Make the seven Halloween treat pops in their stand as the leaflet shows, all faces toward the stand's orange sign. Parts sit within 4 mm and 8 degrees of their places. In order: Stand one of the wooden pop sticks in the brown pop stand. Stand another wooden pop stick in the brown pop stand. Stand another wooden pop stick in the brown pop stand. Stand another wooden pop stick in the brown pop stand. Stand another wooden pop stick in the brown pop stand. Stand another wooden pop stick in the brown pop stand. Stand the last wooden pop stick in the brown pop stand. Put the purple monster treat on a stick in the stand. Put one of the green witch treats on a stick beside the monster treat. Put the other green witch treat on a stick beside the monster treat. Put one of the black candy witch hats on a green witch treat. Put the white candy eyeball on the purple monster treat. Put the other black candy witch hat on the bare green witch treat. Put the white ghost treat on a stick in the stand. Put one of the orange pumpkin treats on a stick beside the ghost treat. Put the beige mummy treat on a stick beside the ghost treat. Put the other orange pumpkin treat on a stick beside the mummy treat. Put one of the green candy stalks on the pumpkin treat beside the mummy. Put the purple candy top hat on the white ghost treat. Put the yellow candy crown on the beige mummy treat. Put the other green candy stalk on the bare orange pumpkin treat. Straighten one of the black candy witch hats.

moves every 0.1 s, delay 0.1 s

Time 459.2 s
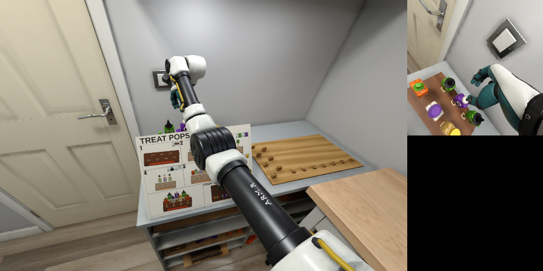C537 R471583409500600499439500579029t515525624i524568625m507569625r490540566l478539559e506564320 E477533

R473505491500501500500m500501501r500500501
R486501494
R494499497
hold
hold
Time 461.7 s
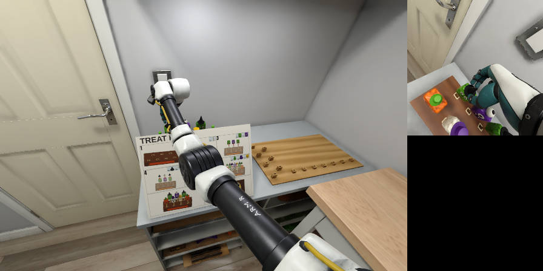C537 R460600405500600500440500580023t515527624i524566625m506565625r490540567l478539560e501575315 E477533

Ri500496500m500496500
Rt500503500i500496500m500496500
Rt500503500i500495500m500495500
Rt500504500i500495500
Rt500504500i500495500m500495500
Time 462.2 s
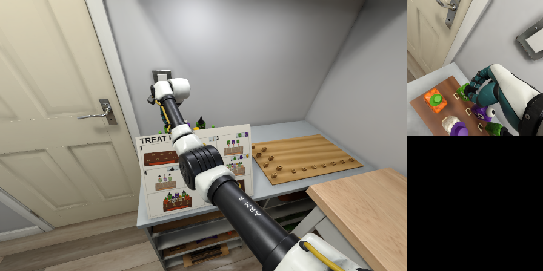C537 R460600405500600500440500580012t515532624i524559625m506558625r490540567l478539560e501575315 E477533

Rt499499500i500495500m500499500
Ri500495500m500500499
Rt500505499i499499499m500498499r500500499l501500499
Rt501508498m500497499r500500497l501500497
hold
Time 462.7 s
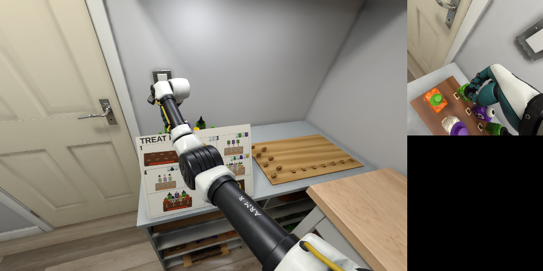C537 R460600405500600500440500580009t515532625i524555625m506557625r490540566l479539560e501575315 E477533

Rt501506499r500500497l500500497
Ri500498500r500500497l500501498
Rt500505499r500501498
hold
hold
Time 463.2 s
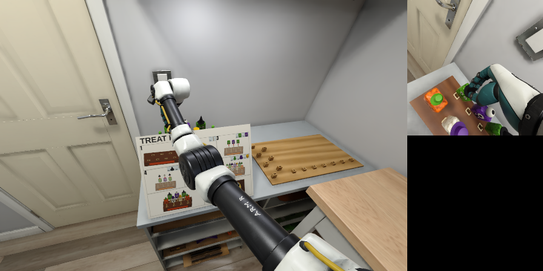C537 R460600405500600500440500580009t515533625i524556626m507557626r490541562l479540556e501575315 E477533

hold
R499499500
R499499501
R499498502
R499498502
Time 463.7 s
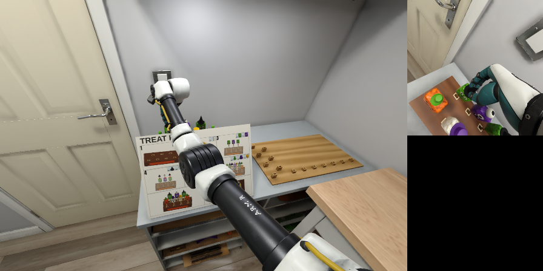C537 R460600405500600500440500580009t515533625i524556626m507557626r490541562l479540556e501574315 E477533

hold
hold
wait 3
Rt500502499i500499499m500498499
Rt500499500i500499500m500499500
Rt500498500i500502500m500502500
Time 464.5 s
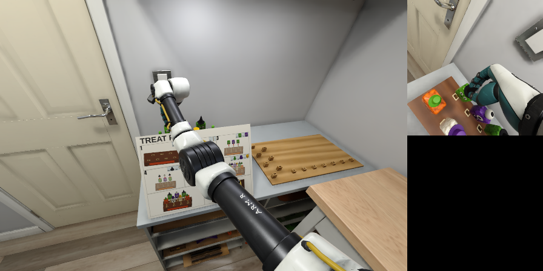C537 R459600406500600500440500580009t515533625i524556626m507557626r490541562l479540556e501572316 E477533

Rt500496500i500505500m500505500
Rt500490500i500512500m500513500r500500501l500500501
Rt500481500i500521500m500519500r500500502l500500502
Rt500486500m500517500
Rr500500502l500500502
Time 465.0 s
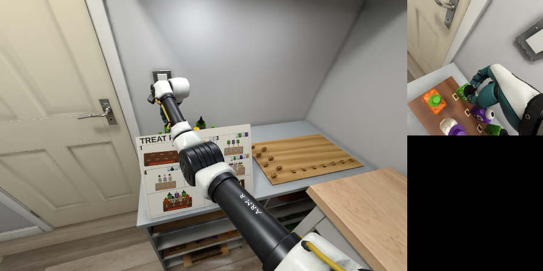C537 R459600406500600500440500580033t515522625i524569626m507570626r490541563l478540557e501572316 E477533

Rr500500502
hold
Rr500499501
Rl501499501
R499492498r500500501
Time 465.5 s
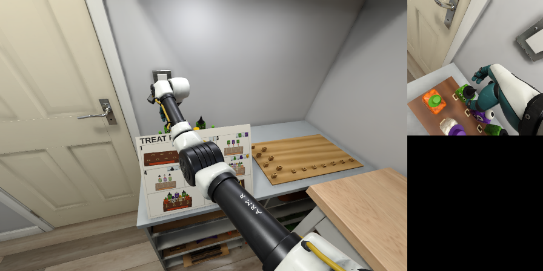C537 R459600406500600500440500580051t515514625i524579625m507580626r490541565l478540559e501572316 E477533

R499481498
R503469499
R509460500
R524461503
R541470508
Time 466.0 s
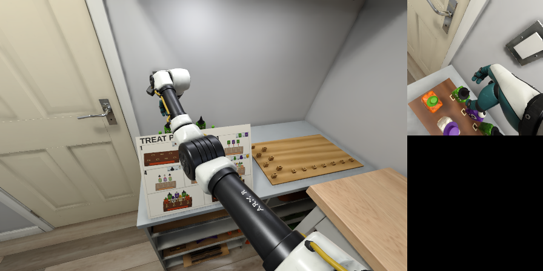C537 R461590406500600500440500580051t515514625i524579625m507580626r490540566l479539560e501567317 E477533

R554480511
R558483513
R555483511
R548485509501500499500
R539488507
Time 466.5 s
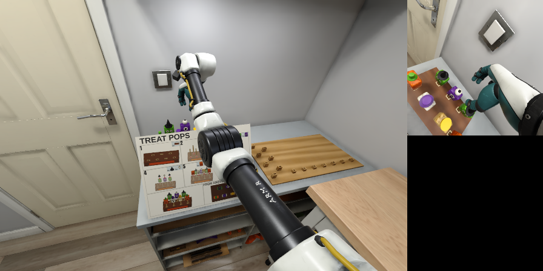C537 R485580413500600500440500580051t515514625i524579625m507580626r490540566l479539560e514563323 E477533

R531490505
R521492503
R510495501
hold
R499499498
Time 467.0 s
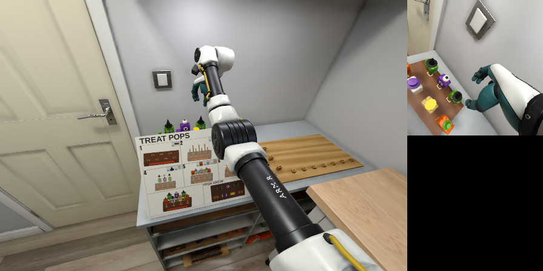C537 R498576416500600501440500580051t515514625i524579625m507580626r490540566l479539560e521560326 E477533

hold
hold
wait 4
R499498497
hold
hold
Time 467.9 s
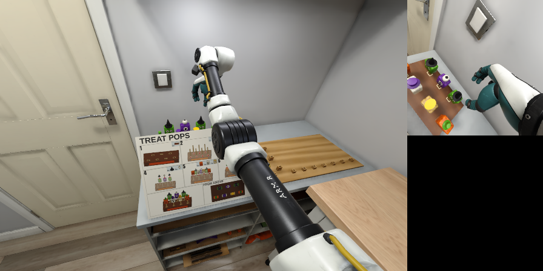C537 R498576416500600501440500580051t515514625i524579625m507580626r490540566l479539560e521560326 E477533

hold
hold
hold
hold
hold
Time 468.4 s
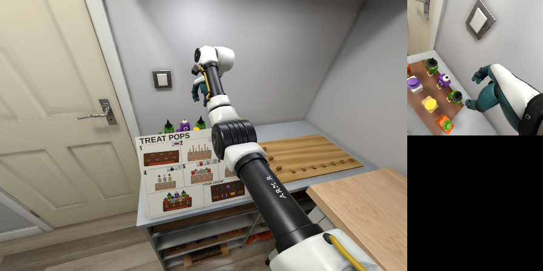C537 R498576416500600501440500580051t515514625i524579625m507580626r490540566l479539560e521560326 E477533

hold
hold
hold
hold
hold
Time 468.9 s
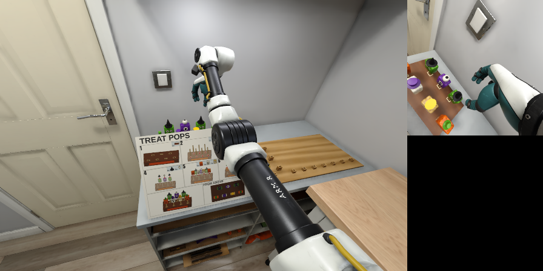C537 R498576416500600501440500580051t515514625i524579625m507580626r490540566l479539560e521560326 E477533

done
